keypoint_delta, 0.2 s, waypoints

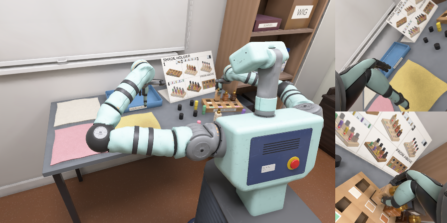R 353 609 1133, 0 100 0, -11 0 99, 25, tips 13 20 105, 18 57 105, 3 58 106. L -92 476 794, 0 100 0, 25 0 -97, 81, tips 13 10 103, 18 -89 104, 3 -89 105. Base. Camera 707, 2 56 83, 100 -4 0

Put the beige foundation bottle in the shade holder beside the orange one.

R498502502500500512504500483t501517496i499489497m500494498 B500500500
